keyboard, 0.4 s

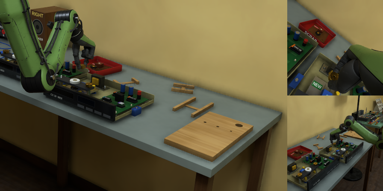R -189 581 1755, 2 100 -1, 57 -1 82, 9, tips 15 30 124, 15 63 126, 7 45 63, -11 43 56. Base. Camera 682, 3 37 93, 100 -8 0

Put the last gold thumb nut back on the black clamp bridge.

> a59 f5 s23 q10 j1 x9
